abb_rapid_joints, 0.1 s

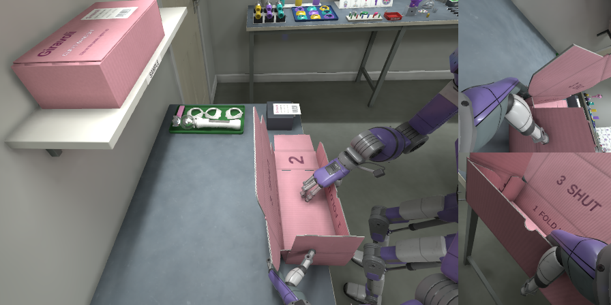R joints 39 -1 -55 110 1 -80 14, 364 152 812, 4 2 -100, 72 69 5, 85, tips 15 5 127, 20 102 125, 3 108 123, -13 96 122. L joints 23 44 32 67 105 -97 21, 381 420 899, -5 -99 -10, -85 -1 52, 84, tips 14 -3 126, 20 -101 126, 4 -104 125, -13 -105 120. Torso joints 428. Base. Camera 374 705 1552, 37 -58 -73, -88 -48 -6
T_ROB_R: MoveAbsJ [39.5,-0.7,-55.0,110.3,1.1,-79.9,14.1], vmax, fine, tool0;
T_ROB_R: g_MoveTo 85.2;
T_ROB_R: Set_thumb [15.2,4.7,126.6];
T_ROB_R: Set_index [20.4,101.5,125.2];
T_ROB_R: Set_middle [2.5,108.2,123.1];
T_ROB_R: Set_ring [-12.6,96.0,121.9];
T_ROB_L: MoveAbsJ [23.3,44.1,32.1,67.3,104.8,-97.2,21.5], vmax, fine, tool0;
T_ROB_L: g_MoveTo 83.9;
T_ROB_L: Set_thumb [14.4,-3.4,126.4];
T_ROB_L: Set_index [20.1,-100.7,125.6];
T_ROB_L: Set_middle [3.6,-103.9,124.7];
T_ROB_L: Set_ring [-13.0,-104.8,120.4];
Set_torso [427.8];
Set_base [0.0,0.0,0.0];

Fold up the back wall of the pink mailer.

T_ROB_R: MoveAbsJ [40.3,-1.5,-54.8,107.4,2.4,-82.6,13.6], vmax, fine, tool0;
T_ROB_R: g_MoveTo 85.8;
T_ROB_R: Set_thumb [15.2,-3.4,125.6];
T_ROB_R: Set_index [21.0,97.8,125.9];
T_ROB_R: Set_middle [4.0,99.2,125.1];
T_ROB_R: Set_ring [-12.6,96.1,121.9];
T_ROB_L: MoveAbsJ [20.4,42.9,34.1,71.6,105.4,-95.7,26.2], vmax, fine, tool0;
T_ROB_L: g_MoveTo 83.1;
T_ROB_L: Set_thumb [15.6,-0.6,125.6];
T_ROB_L: Set_index [20.6,-97.5,126.4];
T_ROB_L: Set_middle [3.9,-100.0,125.4];
T_ROB_L: Set_ring [-12.4,-101.2,121.9];
Set_base [0.0,-0.1,0.0];
